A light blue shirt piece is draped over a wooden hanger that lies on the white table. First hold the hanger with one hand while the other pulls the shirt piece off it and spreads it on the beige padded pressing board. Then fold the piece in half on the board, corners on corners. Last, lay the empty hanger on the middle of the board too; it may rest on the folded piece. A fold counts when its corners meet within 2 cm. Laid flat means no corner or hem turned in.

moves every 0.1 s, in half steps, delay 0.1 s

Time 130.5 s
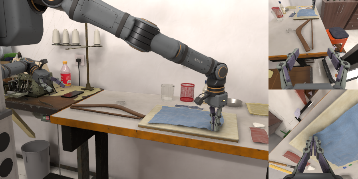C513 R581592477510599505456500590002e506503448 L397574562581547464460500409090e335542503

R494482508495502495500
R487466522486502487500
R479444542478502477500
R465432558474502469500 L498498499
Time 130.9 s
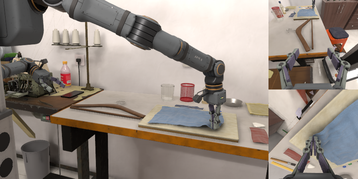C513 R581589479514599501457506590002e506501445 L397574562581547464460500409090e335542503

R456426571471498464500
R447430577471494464500
R446442583468488471500
R445456588468484477500
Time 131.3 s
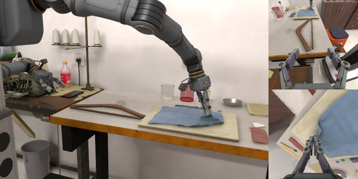C513 R574578490533593485458529586001e510489442 L397574562581547464460500409090e335542503

R442480590465478490500
R439502593463472501500
R435520594460464512500
R432532593458458521500
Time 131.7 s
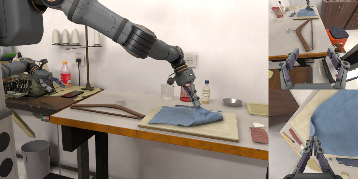C513 R566575504541587472450547573001e503508449 L398574562581547464460500408090e335542503

R435530586457450525500
R442524574459446525500
R449512560462440522500
R454506546465438517500
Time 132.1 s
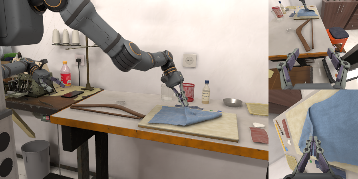C513 R557580518539584462428553544000e492522469 L397574562581547464460500408090e335542503

R452500532469436516500
R448498521471436515500
R436500509473436517500
R428504499475436516500
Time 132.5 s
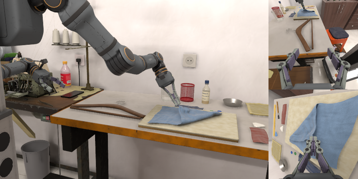C513 R549580524545581463414551505000e486526473 L397574562581547464460500409090e335542503

R416508486475436516500
R410512477479436513500
R431510478486454510500
R459506485
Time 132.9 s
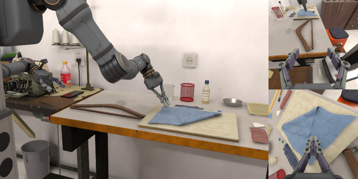C513 R536582522551580470415542467000e482531463 L397574562581547464460500409090e335542503

hold
hold
hold
hold
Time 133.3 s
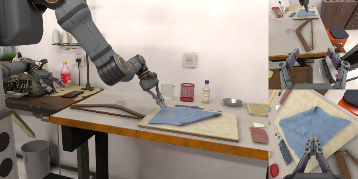C513 R533583521552581472417540460000e481533459 L397574562581547464460500409090e335542503

R503496497509510502522
R512498497520520505524
R522500499533534508500
R529500499540544511526
